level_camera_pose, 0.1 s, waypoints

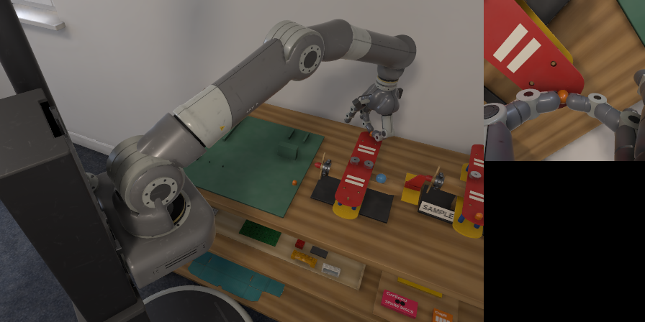R 410 724 923, 0 100 0, -32 0 95, 7, tips 0 -18 158, 30 98 175, 0 12 160, -30 98 175. Base. Camera 1636, -1 67 74, 100 2 0
R602681481500600500468500595007t500500500i500500500m500500500r500500500 B500500500

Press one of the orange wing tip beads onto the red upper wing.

R602683481500600500469500595000t500513493i500497501m500478486r500498501
